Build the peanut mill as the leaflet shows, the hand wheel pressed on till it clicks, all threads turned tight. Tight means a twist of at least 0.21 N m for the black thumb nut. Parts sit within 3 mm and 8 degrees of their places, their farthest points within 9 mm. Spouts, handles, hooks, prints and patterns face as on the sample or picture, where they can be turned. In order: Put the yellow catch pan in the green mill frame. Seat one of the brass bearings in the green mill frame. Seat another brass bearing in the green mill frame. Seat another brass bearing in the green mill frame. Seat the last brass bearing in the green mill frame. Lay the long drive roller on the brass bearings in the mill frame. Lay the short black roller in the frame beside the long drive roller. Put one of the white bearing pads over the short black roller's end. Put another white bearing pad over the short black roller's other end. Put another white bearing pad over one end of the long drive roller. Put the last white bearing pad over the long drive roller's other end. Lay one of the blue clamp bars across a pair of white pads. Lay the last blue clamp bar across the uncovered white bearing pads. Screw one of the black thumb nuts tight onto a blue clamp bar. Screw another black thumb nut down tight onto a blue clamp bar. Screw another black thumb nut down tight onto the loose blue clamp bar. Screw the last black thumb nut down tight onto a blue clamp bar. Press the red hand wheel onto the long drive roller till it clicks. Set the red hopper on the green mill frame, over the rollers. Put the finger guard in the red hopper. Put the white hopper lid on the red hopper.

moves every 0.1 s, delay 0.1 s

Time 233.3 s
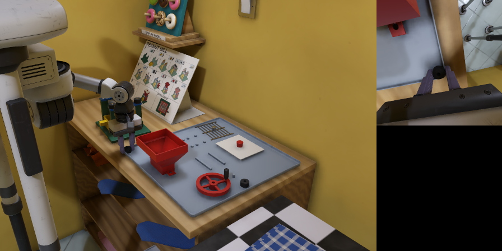C526 R446665535499600500418499442030e358588544

hold
hold
hold
hold
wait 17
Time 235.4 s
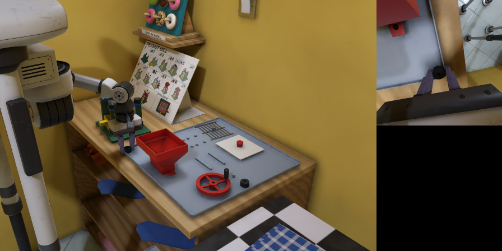C526 R446665535499600500418499442030e358588545

hold
hold
hold
hold
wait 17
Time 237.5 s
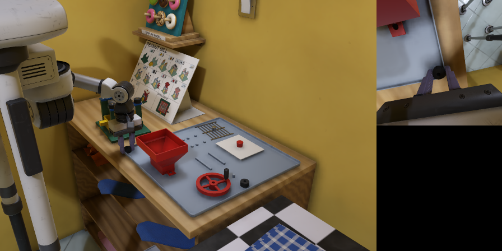C526 R446665535499600500418499442030e359588545

hold
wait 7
R501491501
R501482502500496499500
R500471505500486499500
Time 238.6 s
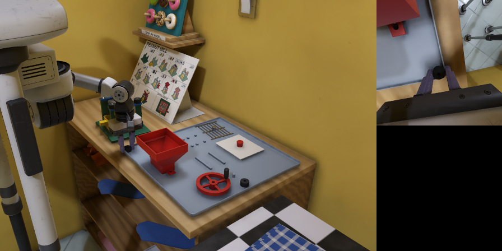C526 R446663536499600500418499442030e358588544

R499465509500474499500
R498465513501464500500
R498469514500460500500e495488495
R498472516501456499500
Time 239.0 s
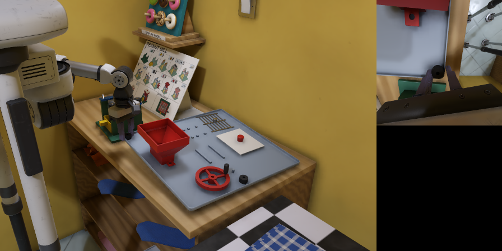C526 R445651539498600500441499419034e357582543

R498473517501454499500
R497476515500455500500
R498479515500458500500
R498480516500459500500
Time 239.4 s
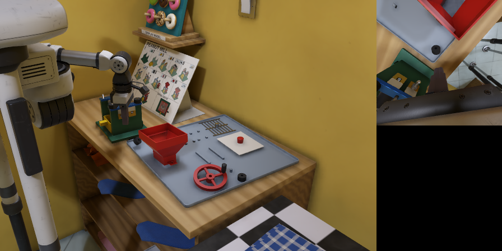C526 R444641545499600500498500400000e355576541

R498481516500460500500
R498482517500460500500
R498484518501460500500
R498485519501460500500
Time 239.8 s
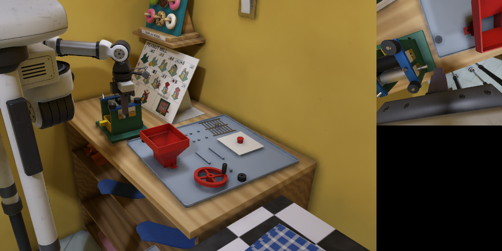C526 R444633552499600500552500414000e355569539

R498486519500460499500
R497488520500460499500
R497489521500461500500
R497490522500461500500e506489499
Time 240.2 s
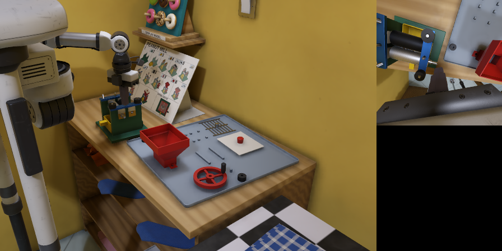C526 R443627560500600500590500456000e356563537

R498491522500461500500e503505504
R497493523500460500500e503507505
R497495524500460500500e504499503
R496495525501460500500e507491501
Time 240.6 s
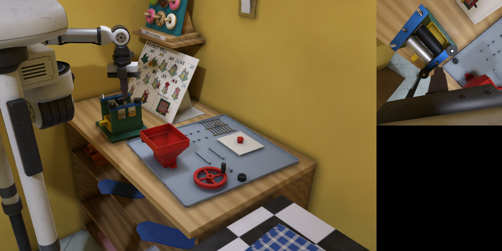C526 R442624569500600499599500510000e357562538

R497496525501461500500e505500504
R497497525500461500500e505508507
R497499526500461500500e506504506
R496499527500460500500e508497504
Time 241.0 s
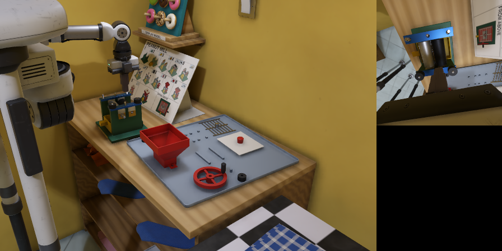C526 R440623579500600499579501561000e359562540

R497498527500460500500
R496498526500460500500
R497498526501461500500
R497499526501461500500
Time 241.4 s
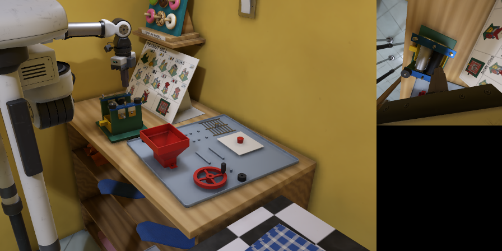C526 R439622590499600499533501594000e363560541

R497501525501463500500
R497505520500471500500
R498509514500479500500
R499509507500489500500
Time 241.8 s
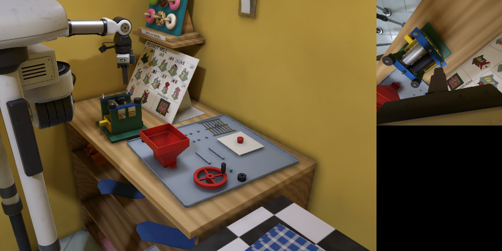C526 R438623599499600499487500599000e368558543

R500506502
R500503500
hold
R500501500
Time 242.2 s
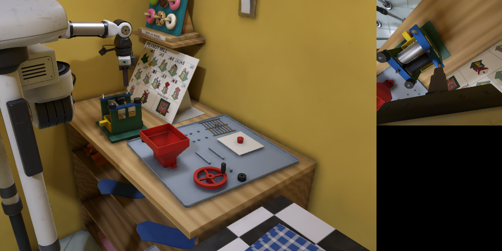C526 R438625601499600500481500598000e368559544

hold
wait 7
R502500495500509500540
R505500490500519500540
R508500484500529500540
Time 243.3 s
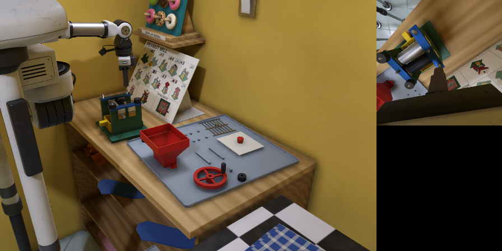C526 R438625600499600500485500599000e368559544

R511500480500536500539e494508500
R512500478500540500500
R512500478500541500500
R511500478500541500500
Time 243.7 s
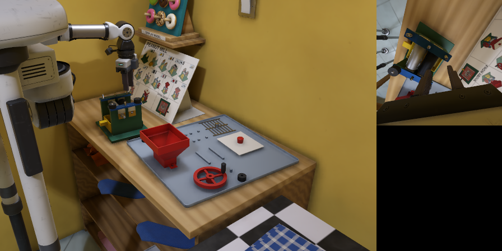C526 R442625592500600500532500595042e366562544

R511500477500541500500
R511500478499540500500
R511500478500540501500
R512501478500541501500
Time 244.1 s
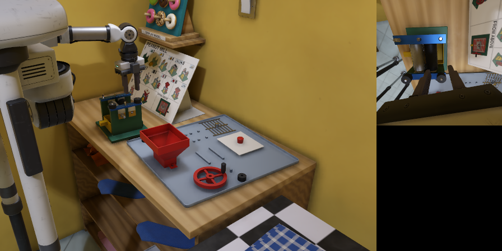C526 R446625583500600500579500562042e365564544

R512500478500541500500
R512500478499541500500
R511500478499541500500
R512500478500541500500e503511505
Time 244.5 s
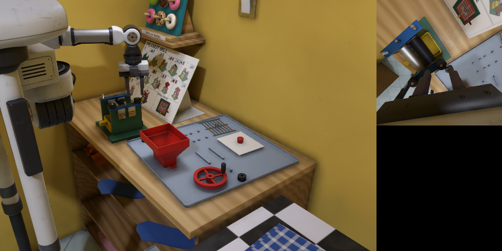C526 R451625574499600500600501508042e366566545

R511500478500540500500
R511501479500540500500
R510503480500540500500
R509508484500541500500
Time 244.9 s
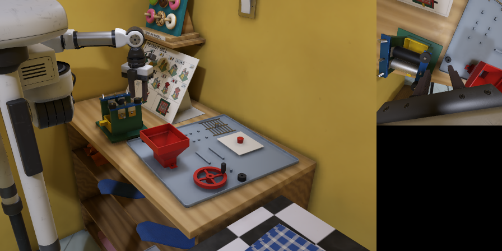C526 R455625566499600500588501453042e368570547

R507512488499541500500
R505516491499541501500
R504518493500540500500
R503520494500540500500
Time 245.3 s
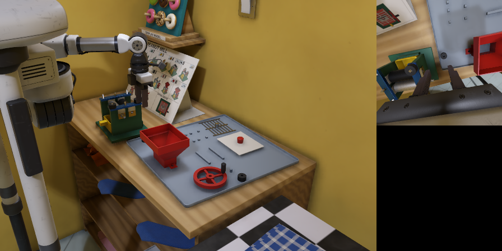C526 R459630560499600500548500412042e370575550

R502521495500541500500
R502522496500541500500
R502523496500541500500
R502523497500541500500
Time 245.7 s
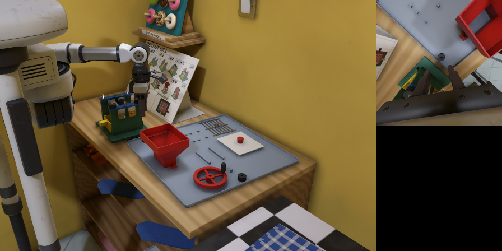C526 R460638558499600500492500400042e370582551

R501524497500540500500e500518501
R501523498500539500500
R501522498500536500500
R501515499500528500500
